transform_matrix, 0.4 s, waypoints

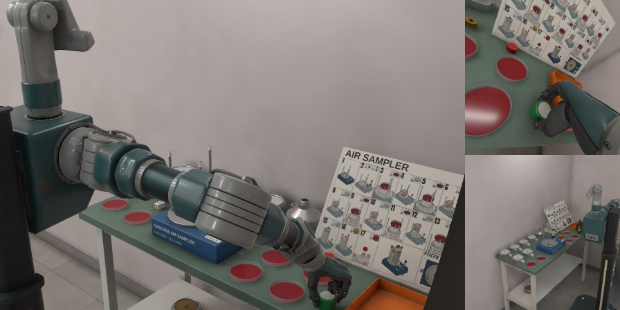R 363 -516 33, 1 -1 -100, 89 -45 1, 35, tips 16 23 124, 24 72 125, 5 74 125, -10 40 62, -21 39 56. Base. Camera -611 -909 772, 78 52 -35, 55 -83 -1
matrix: 0.452 0.892 0.007 0.363 0.892 -0.452 -0.007 -0.516 -0.003 0.010 -1.000 0.033; gripper: 0.035; thumb: 0.016 0.023 0.124; index: 0.024 0.072 0.125; middle: 0.005 0.074 0.125; ring: -0.010 0.040 0.062; little: -0.021 0.039 0.056
base: 0.000 0.000 0.000

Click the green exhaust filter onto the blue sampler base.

gripper: 0.021; thumb: 0.016 0.039 0.120; index: 0.022 0.062 0.123; middle: 0.006 0.063 0.122; ring: -0.010 0.041 0.057; little: -0.021 0.040 0.053
